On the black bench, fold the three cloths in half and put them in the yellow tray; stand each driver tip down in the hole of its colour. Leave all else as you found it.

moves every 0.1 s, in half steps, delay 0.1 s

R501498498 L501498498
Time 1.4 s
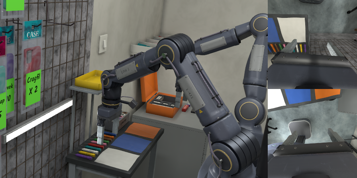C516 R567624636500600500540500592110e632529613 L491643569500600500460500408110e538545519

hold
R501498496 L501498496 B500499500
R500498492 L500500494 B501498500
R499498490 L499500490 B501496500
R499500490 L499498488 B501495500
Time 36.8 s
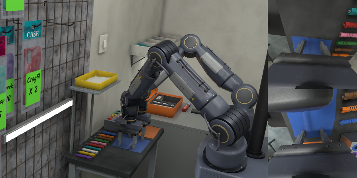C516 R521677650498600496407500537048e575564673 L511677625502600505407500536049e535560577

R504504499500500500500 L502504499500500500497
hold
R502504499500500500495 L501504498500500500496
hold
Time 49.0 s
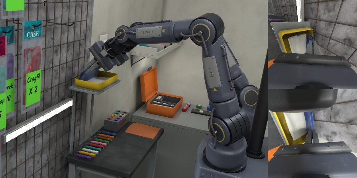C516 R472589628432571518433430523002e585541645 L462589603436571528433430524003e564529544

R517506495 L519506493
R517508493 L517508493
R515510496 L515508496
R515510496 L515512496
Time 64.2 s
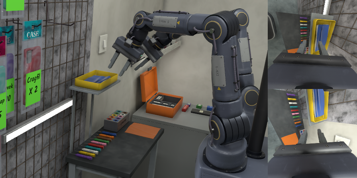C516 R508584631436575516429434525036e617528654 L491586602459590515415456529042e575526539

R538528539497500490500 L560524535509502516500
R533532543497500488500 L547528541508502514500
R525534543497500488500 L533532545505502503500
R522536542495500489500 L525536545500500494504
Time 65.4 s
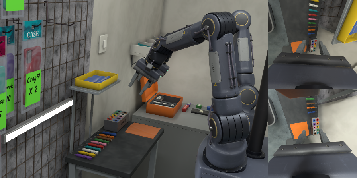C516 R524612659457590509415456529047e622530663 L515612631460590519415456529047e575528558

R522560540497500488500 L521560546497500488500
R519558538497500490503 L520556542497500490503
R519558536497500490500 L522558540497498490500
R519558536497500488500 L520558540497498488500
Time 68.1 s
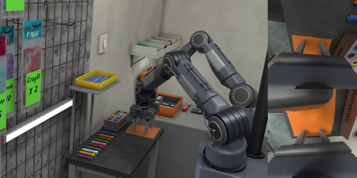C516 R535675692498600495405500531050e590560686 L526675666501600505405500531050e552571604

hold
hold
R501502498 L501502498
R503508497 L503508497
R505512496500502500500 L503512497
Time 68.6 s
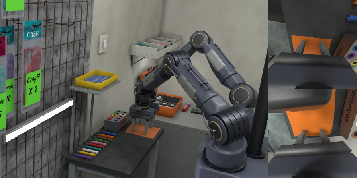C516 R534675692498600495405500531050e589560686 L526675666501600505405500531050e552571604

R505512496 L503512497
R505510496 L503510497
R503508497 L503510497
L503508497499502498500
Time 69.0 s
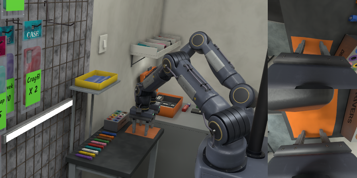C516 R535677692498600495405499532050e589560686 L526677666501600505405499531050e552572605

R503506497
R503504497498500501500 L503506497500500500500
hold
hold
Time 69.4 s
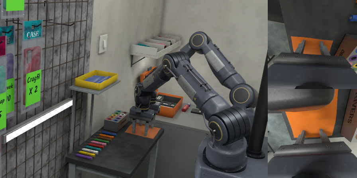C516 R535677692498600495405500532050e589561687 L526677666501600505405500531050e551572605

hold
R503504497500500500496 L503506497500500500496
hold
L503504497
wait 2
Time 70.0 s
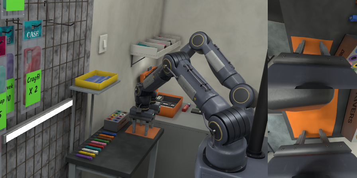C516 R535677692498600495405500532046e589561687 L526677666501600505405500531048e552572605

L501506498500500500497
hold
hold
R502504499500500500496 L501504498500500500497
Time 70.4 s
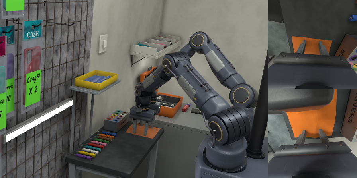C516 R535677692498600495405500532046e589561687 L527677666501600505405500531044e552572605

hold
L501506498
hold
R501504498500500500497
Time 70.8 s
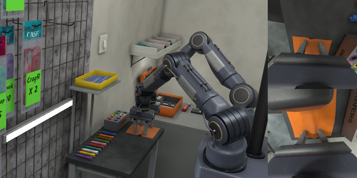C516 R535677692498600495405500532043e589561687 L527677666501600505405500531042e552573605

hold
R501504498500500500497 L501504498500500500496
hold
L501506498502500499496
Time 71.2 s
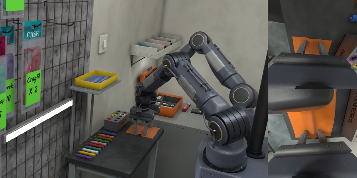C516 R535677692498600495405500532038e589561687 L527677666501600504405500531041e552573605

L501506498502500499497
hold
hold
R499504498500500500495 L501504498500502500497
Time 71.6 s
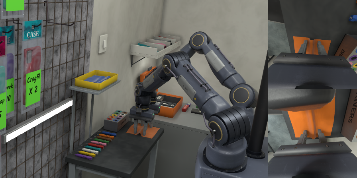C516 R535677692498600495405500532037e589561687 L527677666501600505405500531036e551572605

hold
L501506496500500500497
hold
hold
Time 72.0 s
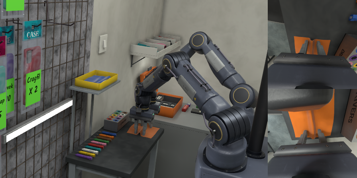C516 R535677692498600495405500532033e589561687 L527677666501600505405500532030e551572605

R501504498500500500497
hold
hold
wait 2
R501504498500500500495 L501506496500500500495
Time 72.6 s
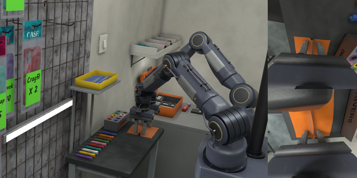C516 R535677692498600495405500532030e589561686 L526677666501600505405500532030e551572605

hold
R501504498500500500497
hold
L501504498500500500497
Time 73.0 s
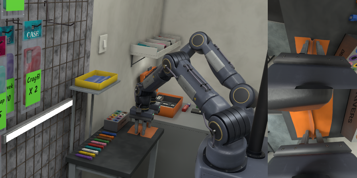C516 R535677692499600495405500532023e589561686 L526677666501600505405500532026e551572605

hold
R501504498500500500495 L501506498500500500496
hold
L503506495500500500497
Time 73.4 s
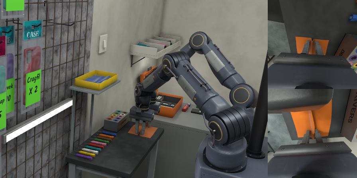C516 R535677692499600495405500532019e589561686 L526677666501600505405500532020e551572605

hold
R501504498498500501495 L501506496499500498496
hold
R501504498500500500497 L501506498500500500497
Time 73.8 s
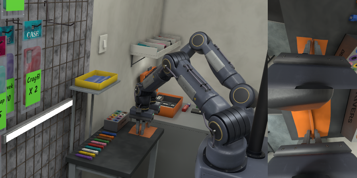C516 R535677692498600495405500532014e589561687 L527677666502600505405500532013e551572605

hold
hold
hold
R501502498500500500497 L503504497500500500497
R501504498500500500504
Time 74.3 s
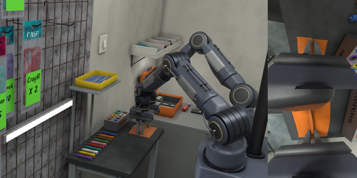C516 R535677692499600495405500532012e589561687 L526677666502600505405500532011e551572605

R501504498501500502504 L503506495500500500497
R501504498501498502504
R501504498500498500504
hold
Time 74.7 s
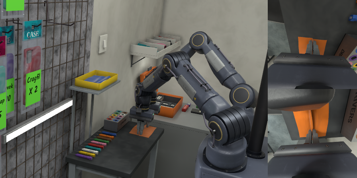C516 R535677692498600495405499532003e589561687 L526677666501600505405499531002e551572605

R502504499500500500504
L503506497499500498504
hold
hold
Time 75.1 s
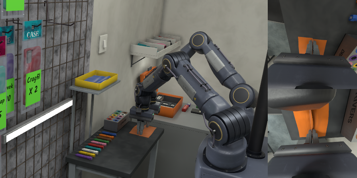C516 R535677692498600495405499531002e589561687 L526677666501600505405500531002e551572605

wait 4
R501492498501500502500 L503494495501500502500
R503478497501500504500 L503480497502500506500
R503458497504500507500 L503460497502500508500
R503444497505500511500 L503444497503500510500
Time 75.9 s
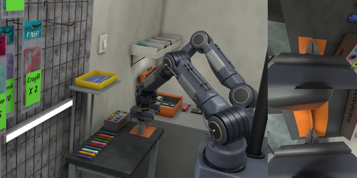C516 R535675692496600495405498532002e591559686 L527676666500600506405498531002e552570604

R501440498506500513500 L503438497504500513500
R501438498506500513500 L503438495504500515500
R500442494506500513500 L502442493504500515500
R499444488504500513500 L499446490504502513500
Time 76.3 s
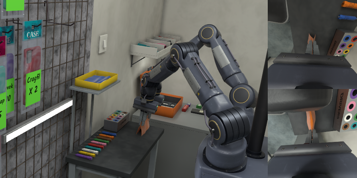C516 R536663692488599499406488531002e599550683 L527663666491599508406488531002e558560601

R496448478504500513500 L496448478504500513500
R493450469506500515500 L493450469506500515500
R491452461506500515500 L491452459506500515500
R487456454504500513500 L487456454504500513500
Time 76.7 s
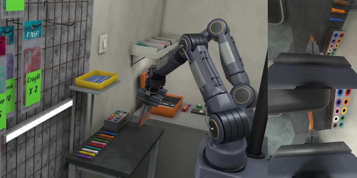C516 R535652688477597503408477531002e607542678 L526652662480597512408477531002e565550595

R483458447504500513500 L483458447504500513500
R481458441506500515500 L482458443504500515500
R483458438506500515500 L483458438504500515500
R482456436504500515500 L482456436504500515500
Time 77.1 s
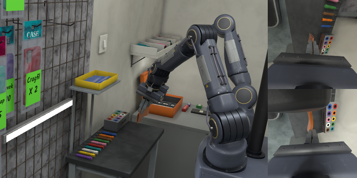C516 R532643678468595505410468530002e611536671 L523644653471595515410468530002e570540586

R480458437504500513500 L478458438504500513500
R479458439506500513500 L478458438504500513500
R477458442506500515500 L479458441504500515500
R480456445504500515500 L478456446504500515500
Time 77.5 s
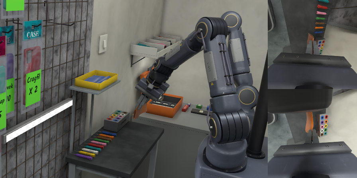C516 R528634665458590509414458529002e614532664 L519634639461590518414458529002e575533574

R482456451503502512500 L480456450503500512500
R480456452503502510500 L480456452503500510500e517480450
R480456450505500509500 L480456450503500510500e517484450
R481456449505500509500 L481456449503500510500e513486444
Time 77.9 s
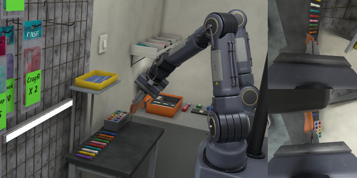C516 R523625653450586512419448528002e616529658 L515625628453586521419448528002e579528563

R480456450503500510500 L481456449503500510500e510488441
R480458450503500510500 L480456452503500510500e508490442
R480458452503500510500 L478458452503500510500e507494442
R480456452503500510500 L480458452505500509500e505496438
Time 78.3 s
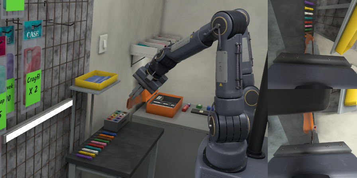C516 R518614641443581514423442527002e616528653 L510614616446581523423442527002e582525549

R481456454503500510500 L481454454505500509500e505498436
R481456455505500509500 L481454454503500510500
R481454455505500509500 L482454457503500510500
R484454459503500510500 L482454459503500510500
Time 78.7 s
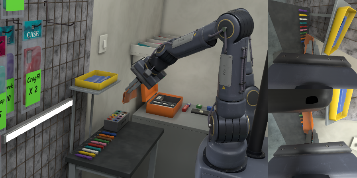C516 R514605631438577516428436525002e616527649 L505605605441577526428436526003e583525535

R483450463503500510500 L483450461503500510500
R483450468502500508500 L483450468502500508500
R477450471 L476450474
R470448475501500502500 L471446477501500502500
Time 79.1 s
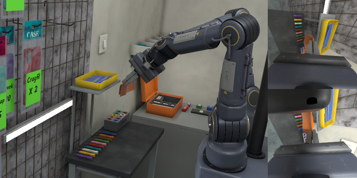C516 R510594622433572518432431524002e615527646 L501594597437572528432431524003e583527522

R467446480 L467446480501500502500
R465444485501500504500 L465446485501498504500
R468458497 L468458497
R471470506 L471468506
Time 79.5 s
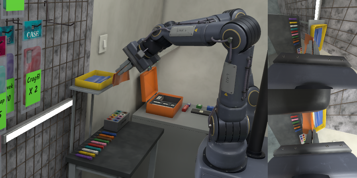C516 R503584618433572518432430524002e610528643 L495584593436572528433430524003e583528519

R472478512 L472476512
R472480512 L473480514
R472484512 L472484512
R472488512 L470488513
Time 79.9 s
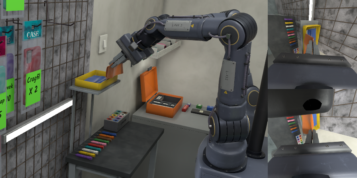C516 R496578619432571518433430524002e606529642 L488578594435571527433430524003e582526525

R470492513 L470492513
R470496513 L472496512
R470500513 L470498513
R470502511 L468502511e484500540
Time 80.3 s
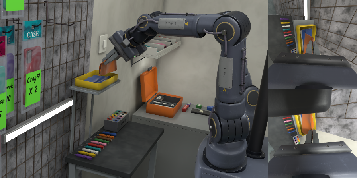C516 R489576622432571518433430524002e600531642 L480576596435571527433430524003e580525533

R468504511 L468504511e484502538
R466504514 L468504513e481504535
R468506513 L470506513e478506531
R472508512 L472508510e478506527
